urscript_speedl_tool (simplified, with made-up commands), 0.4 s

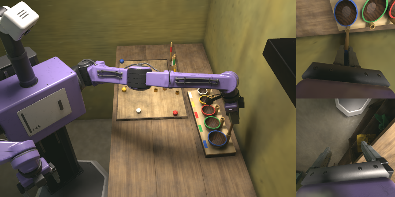R -372 876 443, 0 100 0, 73 0 68, 94. L 372 857 744, 34 94 -9, 26 0 97, 15. Base. Camera 1058, 0 70 71, 100 0 0

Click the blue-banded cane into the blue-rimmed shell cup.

right: speedl(in_tool([0.000, 0.000, 0.000, 0.00, 0.00, 0.00]), a=5)
right: rq_move(0)
left: speedl(in_tool([-0.017, 0.001, -0.085, 0.01, 0.01, 0.00]), a=5)
left: rq_move(163)
set_base([0.000, 0.000, 0.000])
